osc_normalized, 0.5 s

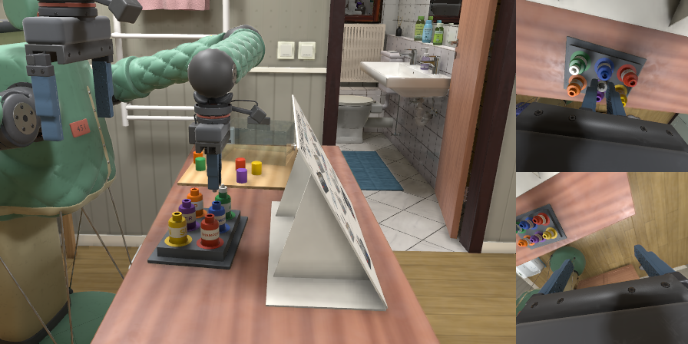R 557 -685 318, 0 0 -100, 0 -100 0, 110. L 639 -379 128, 0 1 -100, 9 -100 -1, 16. Camera 882 -1206 453, -18 93 -34, 98 19 1

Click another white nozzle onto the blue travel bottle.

[-0.003, 0.000, 0.002, 0.000, 0.000, 0.000, -1.00, 0.011, -0.026, -0.046, 0.000, 0.000, 0.000, 0.99]
